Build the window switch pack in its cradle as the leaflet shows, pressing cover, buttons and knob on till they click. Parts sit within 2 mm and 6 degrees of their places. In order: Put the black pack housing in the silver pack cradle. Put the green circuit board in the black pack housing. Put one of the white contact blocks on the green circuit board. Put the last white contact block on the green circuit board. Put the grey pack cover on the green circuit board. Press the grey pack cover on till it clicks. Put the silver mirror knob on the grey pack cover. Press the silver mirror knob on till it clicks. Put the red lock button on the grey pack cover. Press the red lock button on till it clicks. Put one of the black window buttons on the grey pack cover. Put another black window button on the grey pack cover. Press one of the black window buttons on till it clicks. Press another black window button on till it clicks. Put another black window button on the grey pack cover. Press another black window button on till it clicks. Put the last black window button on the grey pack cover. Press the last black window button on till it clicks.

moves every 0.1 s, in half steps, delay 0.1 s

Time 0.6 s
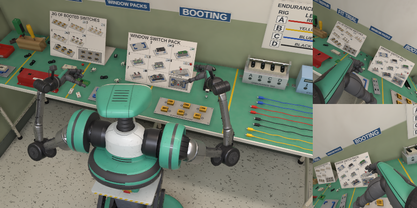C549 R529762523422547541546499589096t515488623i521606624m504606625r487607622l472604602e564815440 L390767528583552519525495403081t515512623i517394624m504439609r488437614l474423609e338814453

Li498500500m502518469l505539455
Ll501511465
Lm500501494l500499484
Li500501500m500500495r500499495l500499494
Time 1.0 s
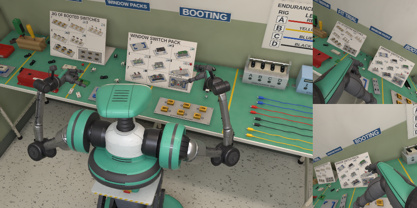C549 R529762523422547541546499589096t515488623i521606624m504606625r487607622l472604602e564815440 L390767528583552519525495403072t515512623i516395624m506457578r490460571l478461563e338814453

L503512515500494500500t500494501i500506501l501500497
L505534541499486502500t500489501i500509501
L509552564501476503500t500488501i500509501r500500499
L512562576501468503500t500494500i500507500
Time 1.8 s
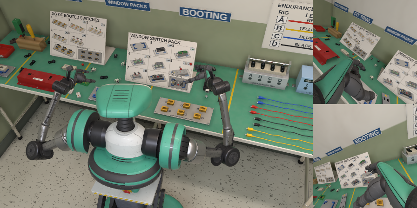C549 R529762523422547541546499589096t515488623i521606624m504606625r487607622l472604602e564815440 L393785552570554547557497418046t515495625i516413626m506456574r490460566l479461559e336811452

L515556567501458503500m500500501
L515554567501458503500i499498500r500500501e474430566
L512542554501466503500
L506526535501478503500
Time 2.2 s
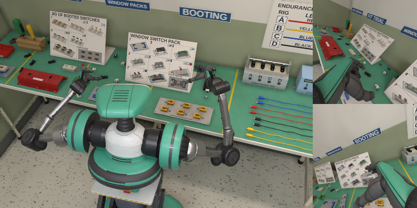C549 R529762523422547541547499589096t515488623i521606624m504606625r487607622l472604602e564815440 L396796566554555563577498436051t515498624i515409625m506456575r490460566l479461559e331799463

L503514520501486503500
L505512516499488502500
L505512516499490502500
L507514517500490500500e500446534
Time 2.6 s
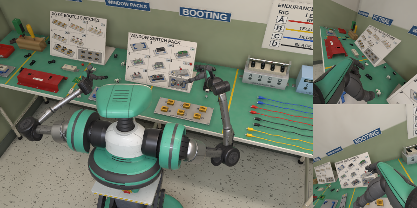C549 R529762523422547541546499589096t515488623i521606624m504606625r487607622l472604602e564815440 L396800570548556568582499443051t515498624i515409625m506456575r490460566l479461559e330789470

L509514516500492500500e505456534
L500514521499488502500e507478533
L499524531499482502500e530562541
L506536544499476502500e558622553
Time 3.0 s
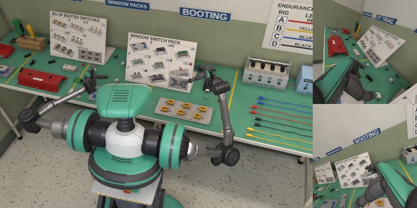C549 R529762522422547541546499589096t515488623i521606624m504606625r487607622l472604602e564815440 L396803575540556572588499452051t515498624i515409625m506456575r490460566l479461559e332788477

L516544547498476504500
L515540544498478504500
L510524528499486502500
L503510511
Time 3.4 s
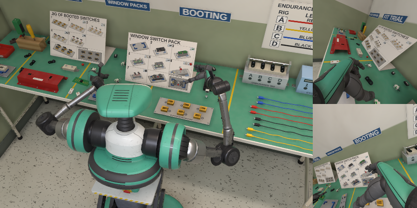C549 R529762523422547541546499589096t515488623i521606624m504606625r487607622l472604602e564815440 L398811584529558577594500465051t515498624i515409625m506456575r490460566l479461559e344806487

L500502500
hold
hold
R498498499
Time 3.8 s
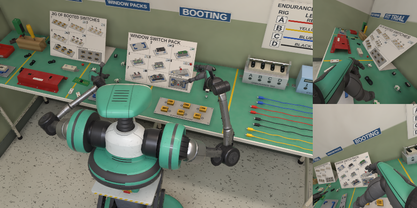C549 R529762523422547541546499589096t515488623i521606624m504606625r487607622l472604602e564815440 L398811584528558577594500465051t515498624i515409625m506456575r490460566l479461559e345807487

R492494498500498504500
R483490498498496512500e501496498
R472484497496492520500e505492496
R461478493494490528500e507490495
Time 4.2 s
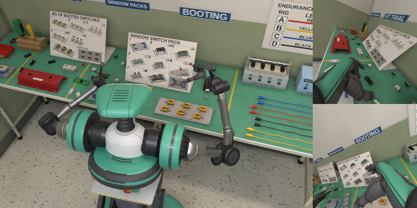C549 R525760522417541539544504590096t515488623i521606624m504606625r487607622l472604602e565814440 L398811584528557577594500465051t515498624i515409625m506456575r490460566l479461559e345806487

R454474489492486536500e508490498 L500500500
R446468487487484545500e511488497
R441462483481482553500e511484497
R438456476474478558500e513480498
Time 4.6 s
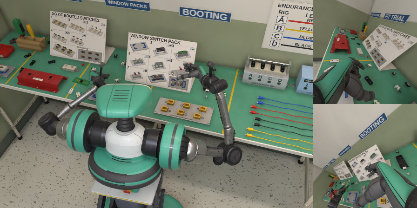C549 R514753519405516526530524592096t515488623i521606624m504606625r487607622l472604602e567811439 L398811584528558577594500465051t515498624i515409625m506456575r490460566l479461559e345807487

R440450473465476565500e514478496
R444446473456474574500e514478494
R451444474444472579500e515476492
R458444478435470581500e515474492
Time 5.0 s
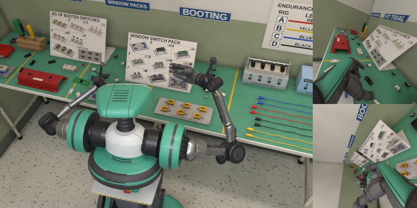C549 R502740513405472511492557582096t515488623i521606624m504606625r487607622l472604602e570806438 L398811584528558577594500465051t515498624i515409625m506456575r490460566l479461559e345807487

R468442483424470584500e514472491
R481444490413468587500e515472490
R491448500403468589500e515472488
R501454514396466590500e515470490
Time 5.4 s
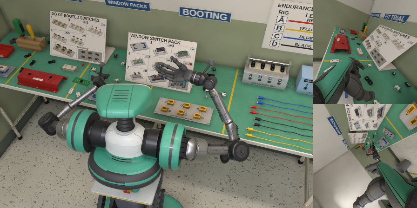C549 R498727512433430525437571532096t515488623i521606624m504606625r487607622l472604602e573800436 L398811584528558577594500465051t515498624i515409625m506456575r490460566l479461559e345807487

R513460527392464592500e513470489
R525466538388464597500e510472489
R536468551385466602500e510474494
R547472561387468607500e507476499
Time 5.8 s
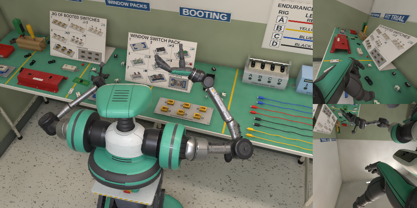C549 R504719521472435571404513473096t515488623i521606624m504606625r487607622l472604602e576794434 L398811584528557577594500465051t515498624i515409625m506456575r490460566l479461559e345806487

R556482570388470613500
R557496571392474615500
R554516569395478612500
R546536563400482608500
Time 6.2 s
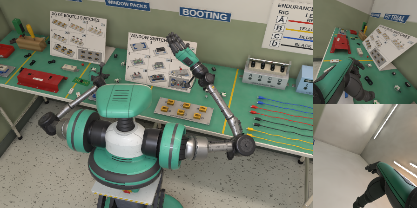C549 R516720536486490599438423484096t515488623i521606624m504606625r487607622l472604602e577788435 L398811584528557577594500465051t515498624i515409625m506456575r490460566l479461559e345806487

R539552555404486605500e503482506
R529564543408492601500e502484505
R522572532412496594500e503482504
R513574518417500585500e504482502
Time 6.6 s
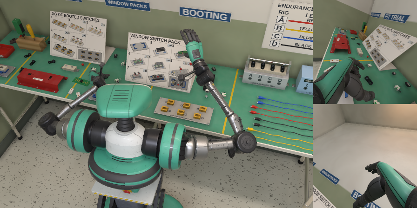C549 R521735545467538586504409541096t515488623i521606624m504606625r487607622l472604602e577785436 L398811584528557577594500465051t515498624i515409625m506456575r490460566l479461559e345806487

R508578506423504577500e502484501
R504572497428508568500e502484501
R500566491435510558500e502484501
R499560486443512549500e502486501
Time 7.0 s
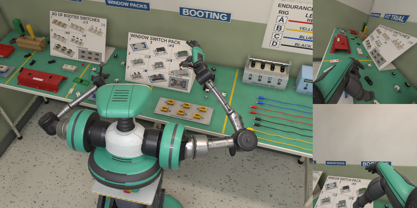C549 R521751545445555563543454578096t515488623i521606624m504606625r487607622l472604602e578782436 L398811584528557577594500465051t515498624i515409625m506456575r490460566l479461559e345806487

R498550483450512539500e502490501
R496540482459510530500e501492503
R498532483467508523500e500492500
R499522486475506516500
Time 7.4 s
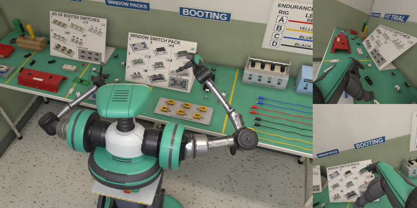C549 R520760541435557550556491582096t515488623i521606624m504606625r487607622l472604602e578780435 L398811584528558577594500465051t515498624i515409625m506456575r490460566l479461559e345806487

R498514490484504509500
hold
hold
hold
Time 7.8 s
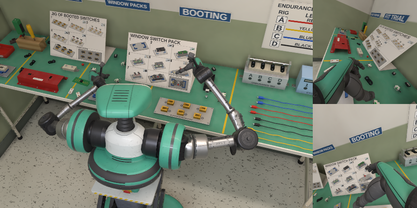C549 R520762540433558547558500582096t515488623i521606624m504606625r487607622l472604602e578779436 L398811584528558577594500465051t515498624i515409625m506456575r490460566l479461559e345806487

B500499499
B500494497
B500486493
B499477488
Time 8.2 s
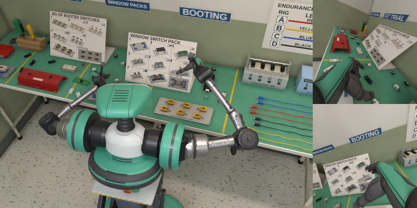C549 R523762539434558548559500581096t515488623i521606624m504606625r487607622l472604602e581779434 L401811584529557576594500465051t515498624i515409625m506456575r490460566l479461559e348806487

B499468483
B499459478
B499452474
B498447471
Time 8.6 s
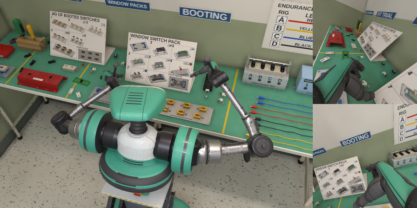C549 R546762529437558552563500577096t515488623i521606624m504606625r487607622l472604602e597779422 L427811582534557575591500459051t515498624i515409625m506456575r490460566l479461559e368806489

B497442469
B497437467
B497435465
B497434465
